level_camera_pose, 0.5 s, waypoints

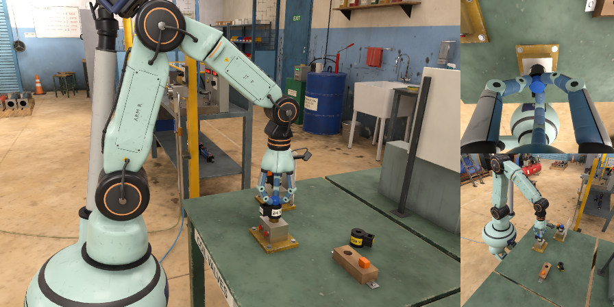R 129 428 843, 0 100 1, -18 1 -98, 21, tips 0 -18 145, 18 5 145, -13 14 145. Base. Camera 1410, 0 33 94, 100 -1 0
R532607461500600501482501402021t500500500i500500500m500500500 B500500500

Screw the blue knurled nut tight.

R535601458506600501495501400025t500496501i502502500m497502501
